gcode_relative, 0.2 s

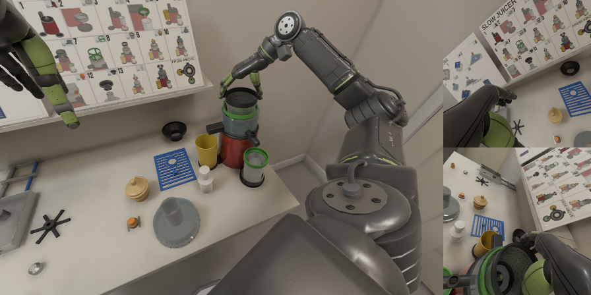R 449 -450 292, 0 0 -100, 73 68 0, 96, tips 3 -10 121, 21 118 117, 2 109 122, -16 106 119, -29 114 95. L 426 -25 455, 0 0 -100, -100 0 0, 96, tips 15 12 123, 21 -106 124, 4 -106 125, -13 -107 122, -28 -104 102. Base. Head -40 46. Camera 84 -55 605, 53 -45 -72, -64 -77 0

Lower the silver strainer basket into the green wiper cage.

T1 G91 G1 X1.0 Y0.0 Z-15.4 A0.0 B0.0 C0.0 S94.3
